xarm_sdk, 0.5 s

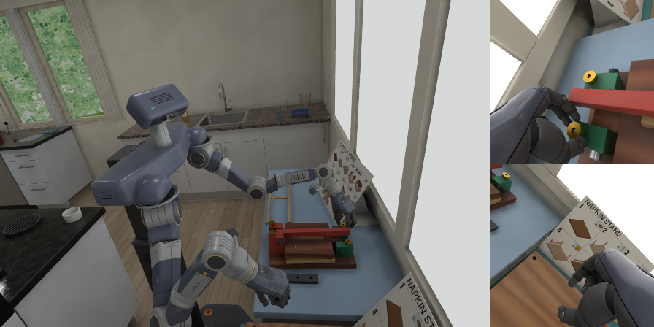R 414 -359 242, 0 0 -100, 99 17 0, 18, tips 15 24 125, 16 69 125, 7 44 74, -10 40 66, -22 39 59. L 672 120 100, 0 0 -100, -68 73 0, 23, tips 17 -30 124, 24 -68 125, 6 -69 125, -10 -40 62, -21 -40 56. Base. Camera 487 -846 887, -18 88 -43, 98 13 -13
right.set_servo_cartesian([413.9, -359.1, 242.0, -179.9, 0.1, 99.9])
right.set_gripper_position(158)
right.move_thumb(15.0, 23.6, 124.8)
right.move_index(15.6, 69.1, 125.4)
right.move_middle(6.6, 43.7, 73.8)
right.move_ring(-9.9, 40.0, 65.7)
right.move_little(-21.6, 39.1, 59.0)
left.set_servo_cartesian([672.5, 120.1, 99.9, 179.9, 0.0, -136.9])
left.set_gripper_position(202)
left.move_thumb(16.6, -30.4, 124.1)
left.move_index(23.8, -67.8, 125.4)
left.move_middle(5.9, -68.5, 125.1)
left.move_ring(-9.6, -40.1, 62.4)
left.move_little(-21.1, -39.6, 56.4)
base.move(0.0, 0.0, 0.0)

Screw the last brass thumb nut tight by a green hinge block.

right.set_servo_cartesian([414.0, -358.8, 242.2, -180.0, 0.2, 99.9])
right.set_gripper_position(157)
right.move_thumb(15.2, 22.8, 124.8)
right.move_index(15.5, 69.0, 125.4)
right.move_middle(6.5, 43.9, 73.9)
right.move_ring(-9.9, 39.9, 65.7)
right.move_little(-21.4, 39.1, 59.0)
left.set_servo_cartesian([672.9, 118.7, 97.4, 179.6, 0.0, -96.0])
left.set_gripper_position(188)
left.move_thumb(16.4, -31.0, 123.9)
left.move_index(23.7, -67.7, 125.4)
left.move_middle(5.9, -66.6, 125.0)
left.move_ring(-9.7, -40.2, 62.0)
left.move_little(-20.8, -39.6, 56.4)
base.move(0.1, 0.0, 0.0)
